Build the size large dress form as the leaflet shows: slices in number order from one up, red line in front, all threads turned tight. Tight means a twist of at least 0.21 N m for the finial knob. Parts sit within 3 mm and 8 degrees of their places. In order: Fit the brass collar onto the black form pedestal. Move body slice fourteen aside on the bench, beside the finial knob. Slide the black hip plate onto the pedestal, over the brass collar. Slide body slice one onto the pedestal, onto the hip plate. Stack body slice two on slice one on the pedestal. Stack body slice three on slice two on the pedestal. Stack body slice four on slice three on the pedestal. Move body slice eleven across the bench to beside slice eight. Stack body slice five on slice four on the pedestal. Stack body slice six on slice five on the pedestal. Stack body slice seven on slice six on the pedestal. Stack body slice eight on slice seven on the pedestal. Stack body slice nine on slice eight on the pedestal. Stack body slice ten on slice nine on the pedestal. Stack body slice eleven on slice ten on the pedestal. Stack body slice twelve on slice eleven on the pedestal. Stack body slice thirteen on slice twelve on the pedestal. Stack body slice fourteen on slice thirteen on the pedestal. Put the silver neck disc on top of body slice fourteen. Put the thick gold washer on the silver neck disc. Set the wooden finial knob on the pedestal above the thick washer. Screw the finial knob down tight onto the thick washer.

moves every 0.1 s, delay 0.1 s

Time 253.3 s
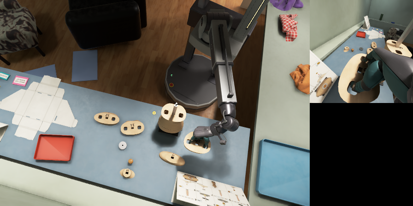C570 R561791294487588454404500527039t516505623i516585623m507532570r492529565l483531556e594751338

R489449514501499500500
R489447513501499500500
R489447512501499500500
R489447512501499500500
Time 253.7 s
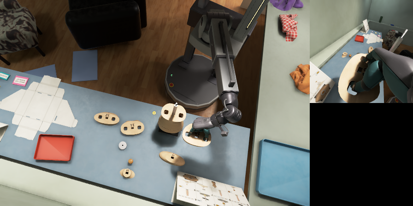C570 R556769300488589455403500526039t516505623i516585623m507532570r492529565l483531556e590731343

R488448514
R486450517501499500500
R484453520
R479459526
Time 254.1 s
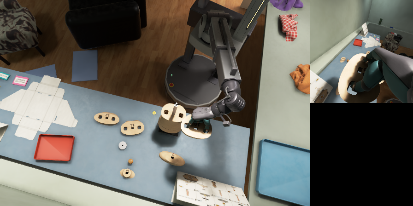C570 R552746306489589457403500524039t517505623i516585623m507532570r492529565l483531556e586712348

R475465531501500500500
R470475537
R468486539501499500500
R469497539
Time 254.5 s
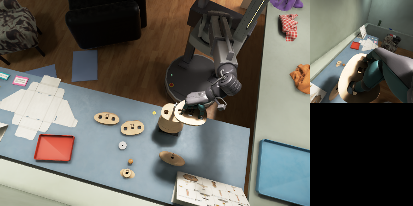C570 R542731319490590457403500524039t517505623i516585623m507532570r492529565l483531556e577699360

R472506534
R480512523
R488514514501500500500
R495510505
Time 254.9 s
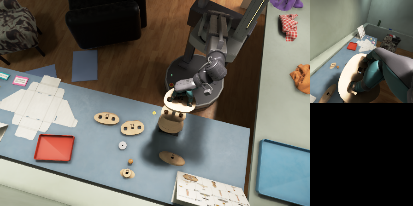C570 R530732334490590457403500523039t517505623i516585623m507532570r492529565l483531556e568701373

R497504501
R498501500
hold
hold
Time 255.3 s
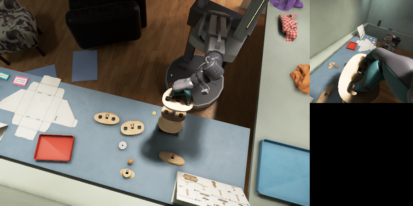C570 R529735335490590458403500523039t517505623i516585623m507532570r492529565l483531556e567703375

hold
R498501500499500500500
R498502500497501500500
R498504501497501500500
R498507501497500501500
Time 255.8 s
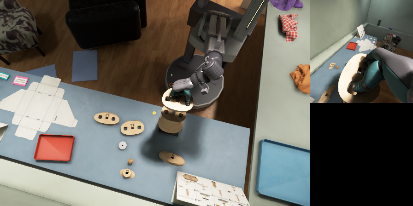C570 R529735335490589456403500523039t517505623i516585623m507532570r492529565l483531556e567704375

R498514500
R499519500
R499518500
R499514500
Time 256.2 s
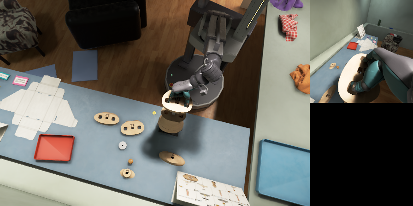C570 R529742335489588454403500523039t517505623i516585623m507532570r492529565l483531556e568710377

R498510500
R498507500
R499504500
hold
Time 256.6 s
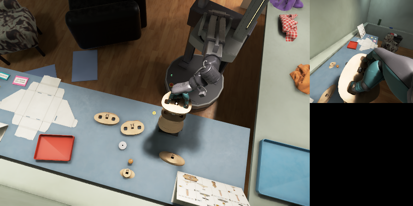C570 R529746335489588454403500523038t517505623i516585623m507532570r492529565l483531556e568714377

hold
R499508500
R499518500
R499531500
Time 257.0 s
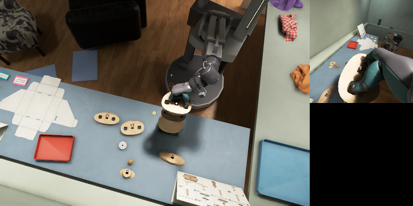C570 R529748335489588454403500523038t517505623i516585623m507532570r492529565l483531556e568715377

R499541499
R499548499
R499548500
R499542500
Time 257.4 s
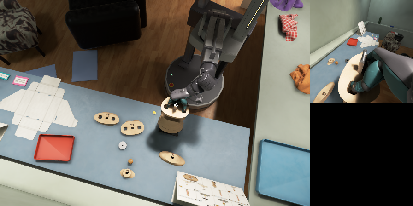C570 R529766335489588454403500523038t517505623i516585623m507532570r492529565l483531556e568729378

R500532500
R500522500
R499515500t501528496i501476499
R499509500t500510500i500492501r500500499
